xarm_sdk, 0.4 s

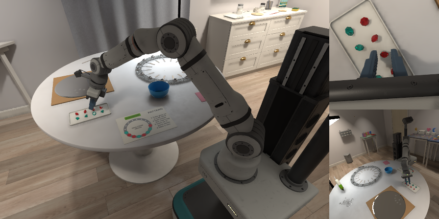R 495 -534 37, 36 -19 -91, -47 -88 0, 24. Base. Camera 497 261 557, -35 -70 -62, -89 46 -2
arm.set_servo_cartesian([495.3, -533.9, 36.8, 179.8, -24.3, -27.8])
arm.set_gripper_position(185)
base.move(0.0, 0.0, 0.0)

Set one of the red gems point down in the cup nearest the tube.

arm.set_servo_cartesian([494.4, -534.1, 26.4, 179.8, -24.3, -27.8])
base.move(0.1, 0.0, 0.0)
